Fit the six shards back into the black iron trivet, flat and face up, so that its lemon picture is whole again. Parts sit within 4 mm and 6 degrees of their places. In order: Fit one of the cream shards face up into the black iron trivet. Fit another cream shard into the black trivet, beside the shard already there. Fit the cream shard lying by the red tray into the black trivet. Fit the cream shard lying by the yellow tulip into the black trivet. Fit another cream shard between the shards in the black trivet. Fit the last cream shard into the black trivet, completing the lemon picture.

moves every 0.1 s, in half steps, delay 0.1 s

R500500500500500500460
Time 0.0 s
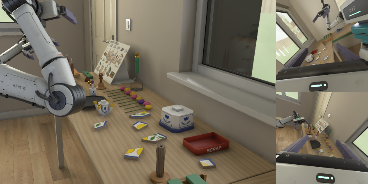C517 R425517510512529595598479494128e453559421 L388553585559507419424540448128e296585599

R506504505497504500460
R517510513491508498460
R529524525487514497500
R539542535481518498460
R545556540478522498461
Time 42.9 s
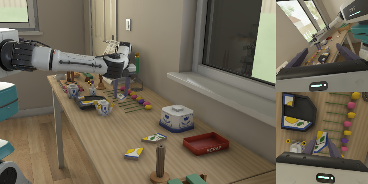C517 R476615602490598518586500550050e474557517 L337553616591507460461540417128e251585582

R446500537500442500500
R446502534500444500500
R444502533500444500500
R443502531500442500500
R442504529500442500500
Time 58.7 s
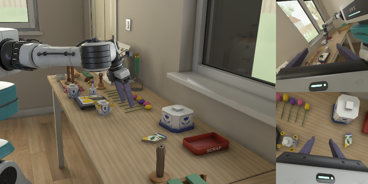C517 R495604536528594519555501416064e464533447 L337553616591507460461540417128e251584582

R579516412501492496500
R577524413502492497500e457496454
R575532416504492495500e467506467
R562540429502492494500e479508478
R546544447501492496500
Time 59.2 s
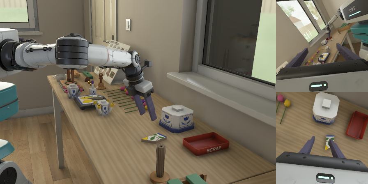C517 R516611512530592524561501421064e453532435 L337553616591507460461540417128e251585582

R526540472
R510532490500498497500
R501518498
hold
hold
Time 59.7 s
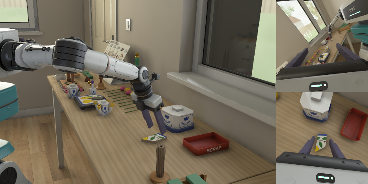C517 R521619506532591526564500423064e454533435 L337553616591507460461540417128e251585582

hold
R500516500
R500532500
R500532500
R500522500
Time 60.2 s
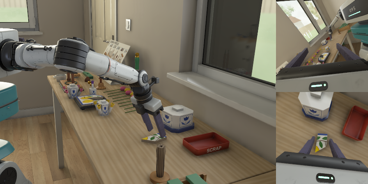C517 R521624506531591526564500423064e455533437 L337553616591507460461540417128e251585582

R500514500
R500510500
hold
hold
R500500500502500501460
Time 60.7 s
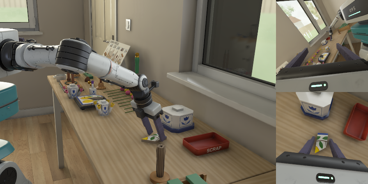C517 R521627506532591526564500423064e456533437 L337553616591507460461540417128e251585582

R500500500502500501460
R501500498500500500460
R500500500500500500460
R500500500500500500490
R500500500500500500490
R500500500500500500490
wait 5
R496482505e493504492
